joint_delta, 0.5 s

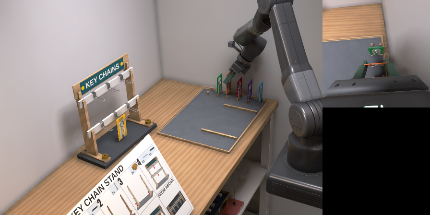R joints 44 49 76 40 36 -73, 537 -411 104, 56 -1 -83, -1 -100 1, 51. Torso joints 489. Base. Camera -242 1352 1107, 47 -72 -51, -86 -51 -8

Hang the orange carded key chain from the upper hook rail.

R384424568439446654490 B500500500
